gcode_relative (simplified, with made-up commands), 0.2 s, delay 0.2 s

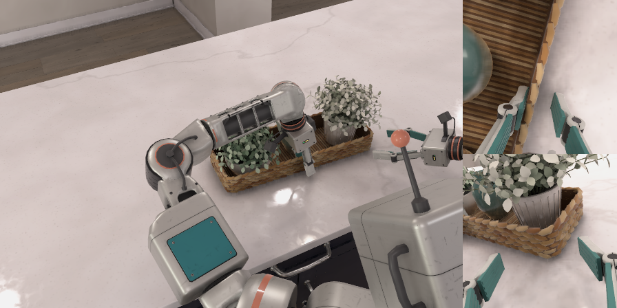R 822 110 53, 23 91 -34, 97 -25 0, 100. L 687 310 35, 20 -19 -96, -71 -71 -1, 33. Camera -267 152 943, 69 28 -67, 34 -94 -4

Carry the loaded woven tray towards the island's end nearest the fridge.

T2 G91 G1 X0.0 Y0.0 Z0.0 A0.0 B0.0 C0.0 S32.5
